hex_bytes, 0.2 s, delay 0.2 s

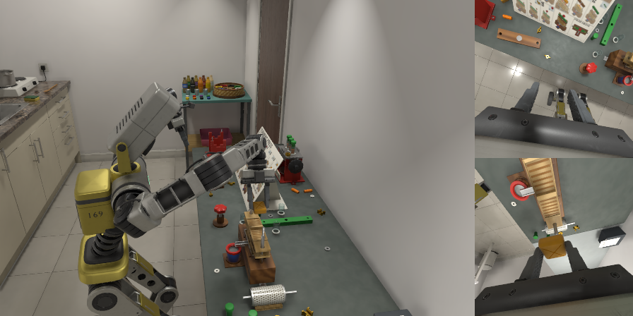R 84 638 970, 7 88 -47, 99 0 14, 44. L -220 579 1381, 28 96 9, 32 0 -95, 57. Base. Camera 911, 1 43 90, 100 -2 0

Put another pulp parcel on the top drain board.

8E081A92D7F48017E49DC8008008008008008007C2800800800
